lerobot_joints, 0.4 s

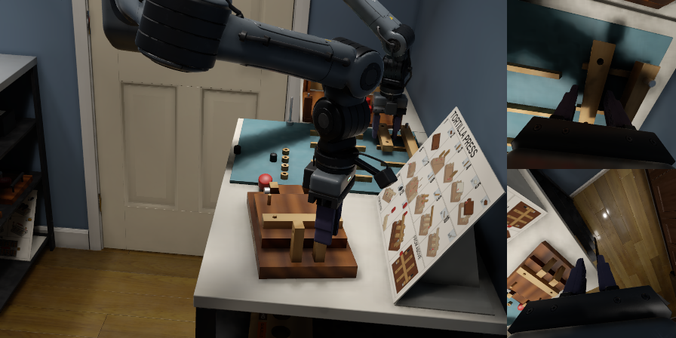R joints 101 63 -117 118 -73 -3 -27, 399 -331 204, 0 0 -100, -17 -99 0, 24. L joints 81 60 -124 71 -49 8 27, 453 535 41, 0 0 -100, 98 20 0, 48. Torso joints 690. Base. Camera 483 -1231 759, -21 87 -45, 96 26 5
{"right_j1.pos": 101.5, "right_j2.pos": 62.7, "right_j3.pos": -116.6, "right_j4.pos": 117.7, "right_j5.pos": -72.9, "right_j6.pos": -2.8, "right_j7.pos": -26.9, "right_grip.pos": 25, "left_j1.pos": 81.2, "left_j2.pos": 59.8, "left_j3.pos": -123.7, "left_j4.pos": 70.8, "left_j5.pos": -49.1, "left_j6.pos": 8.3, "left_j7.pos": 26.8, "left_grip.pos": 51, "t1.pos": 690.0, "forward.pos": 0.0, "left.pos": 0.0, "turn_left.pos": 0.0}

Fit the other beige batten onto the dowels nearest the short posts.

{"right_j1.pos": 101.5, "right_j2.pos": 62.7, "right_j3.pos": -116.6, "right_j4.pos": 117.7, "right_j5.pos": -72.9, "right_j6.pos": -2.8, "right_j7.pos": -26.9, "right_grip.pos": 25, "left_j1.pos": 81.6, "left_j2.pos": 59.1, "left_j3.pos": -125.4, "left_j4.pos": 70.4, "left_j5.pos": -47.9, "left_j6.pos": 9.0, "left_j7.pos": 27.5, "left_grip.pos": 51, "t1.pos": 690.1, "forward.pos": 0.0, "left.pos": 0.1, "turn_left.pos": 0.0}
